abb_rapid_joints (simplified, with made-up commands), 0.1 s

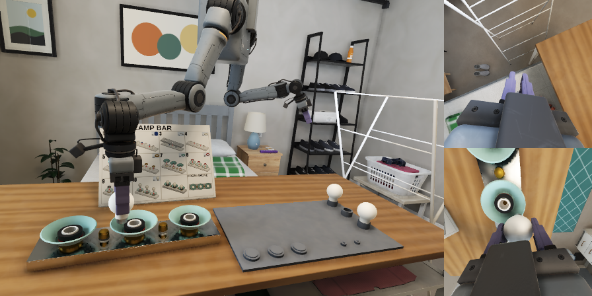R joints -9 21 111 67 -68 -88 -80, -57 -712 146, 0 0 -100, 63 -78 0, 56. L joints -14 9 2 124 -5 -82 4, 438 301 271, 47 13 -87, -4 -98 -17, 14. Torso joints 779. Base. Camera 292 -1194 446, -22 94 -26, 97 24 8
T_ROB_R: MoveAbsJ [-9.4,20.8,110.6,66.8,-68.0,-88.2,-80.1], v10, fine, tool0;
T_ROB_R: g_MoveTo 55.9;
T_ROB_L: MoveAbsJ [-13.9,9.4,1.6,124.1,-5.3,-82.0,3.6], v10, fine, tool0;
T_ROB_L: g_MoveTo 14.0;
Set_torso [778.8];
Set_base [0.0,0.0,0.0];

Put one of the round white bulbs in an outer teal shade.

T_ROB_R: MoveAbsJ [-18.8,25.0,112.0,56.7,-67.2,-80.7,-87.5], v500, fine, tool0;
T_ROB_R: g_MoveTo 51.2;
T_ROB_L: MoveAbsJ [-14.0,9.6,1.4,124.1,-5.2,-81.9,3.8], v10, fine, tool0;
Set_base [0.0,0.1,0.0];
